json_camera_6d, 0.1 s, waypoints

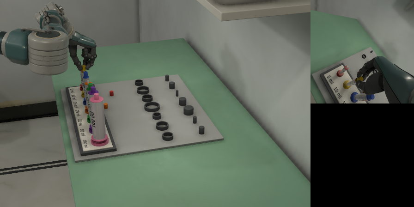R -239 -125 1715, 3 89 46, 77 -31 55, 5, tips 16 36 124, 24 56 125, 6 56 125, -10 43 56, -22 42 51. Camera 805, -2 -89 -46
{"arm": {"position": [-0.239, -0.125, 1.715], "rotation": [-0.636, -0.340, 0.693, 0.771, -0.312, 0.555], "gripper": 0.005, "thumb": [0.016, 0.036, 0.124], "index": [0.024, 0.056, 0.125], "middle": [0.006, 0.056, 0.125], "ring": [-0.010, 0.043, 0.056], "little": [-0.022, 0.042, 0.051]}}

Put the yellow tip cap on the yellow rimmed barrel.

{"arm": {"position": [-0.239, -0.122, 1.716], "rotation": [-0.636, -0.340, 0.693, 0.772, -0.311, 0.555], "gripper": 0.000, "thumb": [0.016, 0.045, 0.122], "index": [0.023, 0.051, 0.123], "middle": [0.006, 0.053, 0.124], "ring": [-0.011, 0.042, 0.056], "little": [-0.021, 0.041, 0.052]}}
